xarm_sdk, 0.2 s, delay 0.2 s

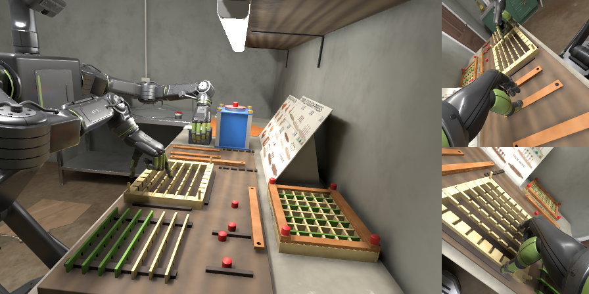R 415 -64 912, 0 2 -100, 98 18 1, 67, tips 15 -9 124, 15 103 124, 6 43 74, -10 40 67, -22 39 61. L 491 300 936, 1 -1 -100, -1 100 -1, 17, tips 15 -31 124, 21 -63 126, 5 -63 126, -13 -63 121, -27 -66 109. Base. Camera 658 -793 1232, -6 96 -28, 99 8 7
right.set_servo_cartesian([415.4, -63.9, 912.4, 179.6, -1.1, 100.1])
right.set_gripper_position(596)
right.move_thumb(15.5, -9.0, 123.7)
right.move_index(15.3, 103.4, 124.5)
right.move_middle(5.9, 43.2, 74.4)
right.move_ring(-10.2, 39.8, 67.4)
right.move_little(-21.5, 38.8, 61.2)
left.set_servo_cartesian([490.8, 299.8, 936.1, -179.7, 0.3, -179.4])
left.set_gripper_position(151)
left.move_thumb(15.1, -30.6, 124.4)
left.move_index(21.3, -62.9, 125.8)
left.move_middle(4.5, -62.5, 125.6)
left.move_ring(-13.0, -63.4, 121.4)
left.move_little(-27.3, -65.6, 109.3)
base.move(0.0, 0.0, 0.0)

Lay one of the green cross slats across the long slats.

right.set_servo_cartesian([422.4, -97.0, 943.5, 179.6, -1.0, 98.0])
right.set_gripper_position(314)
right.move_thumb(15.6, 15.9, 124.5)
right.move_index(15.4, 83.6, 125.8)
right.move_middle(5.9, 43.3, 74.0)
right.move_ring(-10.2, 40.0, 65.7)
right.move_little(-21.6, 38.6, 59.5)
left.set_servo_cartesian([490.7, 299.8, 936.1, -179.7, 0.3, -179.4])
left.move_thumb(15.1, -30.5, 124.3)
left.move_index(21.3, -63.1, 125.9)
left.move_middle(4.5, -63.3, 125.5)
left.move_ring(-12.9, -62.6, 121.3)
left.move_little(-27.2, -64.8, 109.3)
